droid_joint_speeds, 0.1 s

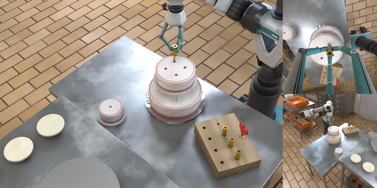R joints 138 52 -96 102 -64 107 89, 483 -200 291, 0 0 -100, -80 60 0, 10, tips 0 -12 199, 9 5 199, -10 6 199. Torso joints 187. Base. Camera 1246 674 1292, -37 -56 -74, -80 60 -6

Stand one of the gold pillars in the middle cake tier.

[-0.02, 0.09, -0.15, 0.17, -0.06, -0.18, 0.01, 1.00, 0.000, 0.000, 0.000, 0.000, 0.000, 0.000, 0.000, 0.000, 0.000, -0.003, 0.000, 0.000, 0.00]
